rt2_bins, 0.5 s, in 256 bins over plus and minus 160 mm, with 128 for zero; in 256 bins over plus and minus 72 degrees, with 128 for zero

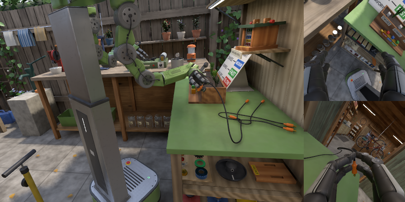R 228 -519 191, -73 -68 -7, -56 53 64, 0, tips 19 -1 146, 18 8 148, -18 11 145, -18 -12 145. L 550 222 228, 37 -46 -80, -39 -86 32, 126, tips 18 74 147, 18 -74 147, -18 -74 147, -18 74 147. Base. Camera -488 -891 451, 65 66 -38, 68 -72 -9

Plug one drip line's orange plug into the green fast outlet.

0 205 194 125 115 116 160 255 128 128 128 128 128 128 128 128 128 128 128 128 128 128 128 128 128 128 0 128 128 128 128 128 128 128 128 128 128 128 128 128 128 128
